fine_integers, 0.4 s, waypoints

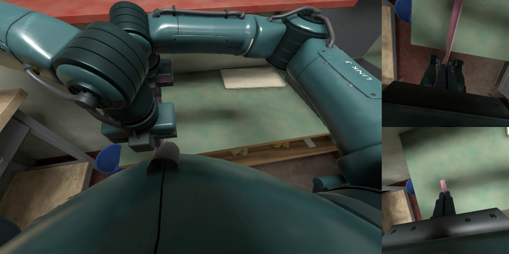R 442 46 174, 39 -1 -92, -2 -100 0, 2. L 266 51 176, 16 0 -99, -2 -100 0, 2. Base. Head -8 55. Camera 101 -10 460, 57 -8 -82, -14 -99 0
44232,4614,17388,30698,-337,6315,196,26553,5052,17644,31288,-387,2480,202,0,0,0,-1413,9590

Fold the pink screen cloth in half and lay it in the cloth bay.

44544,3236,21462,30636,-552,6155,383,26710,3877,21715,31285,-623,2411,435,1,-15,0,-1429,9573
